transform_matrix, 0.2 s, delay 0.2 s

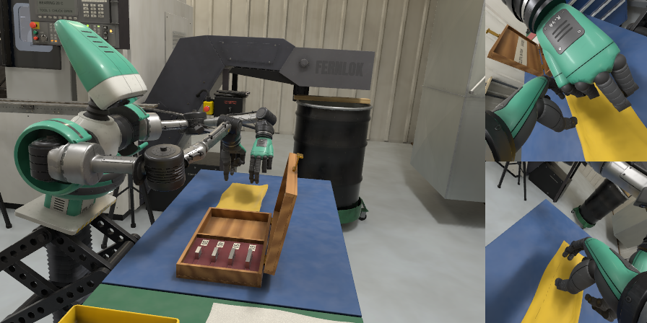R 463 196 929, -1 0 -100, 1 100 0, 50, tips 15 14 124, 23 80 126, 7 80 125, -10 40 66, -21 39 60. L 561 196 927, 0 0 -100, 2 100 0, 50, tips 15 -14 125, 24 -79 125, 6 -79 125, -10 -40 66, -21 -39 59. Base. Camera 675 -1104 1344, -12 96 -27, 99 14 5
right matrix: -1.000 0.008 -0.005 0.463 0.008 1.000 -0.002 0.196 0.005 -0.002 -1.000 0.929; gripper: 0.050; thumb: 0.015 0.014 0.124; index: 0.023 0.080 0.126; middle: 0.007 0.080 0.125; ring: -0.010 0.040 0.066; little: -0.021 0.039 0.060
left matrix: -1.000 0.016 0.002 0.561 0.016 1.000 0.001 0.196 -0.002 0.001 -1.000 0.927; gripper: 0.050; thumb: 0.015 -0.014 0.125; index: 0.024 -0.079 0.125; middle: 0.006 -0.079 0.125; ring: -0.010 -0.040 0.066; little: -0.021 -0.039 0.059
base: 0.000 0.000 0.000

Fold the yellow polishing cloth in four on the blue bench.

right matrix: -1.000 -0.001 -0.005 0.463 -0.001 1.000 -0.002 0.195 0.005 -0.002 -1.000 0.918; index: 0.024 0.080 0.125; little: -0.021 0.039 0.059
left matrix: -1.000 0.007 0.002 0.564 0.007 1.000 0.001 0.197 -0.002 0.001 -1.000 0.916; thumb: 0.015 -0.014 0.124; middle: 0.007 -0.079 0.126; ring: -0.010 -0.041 0.066
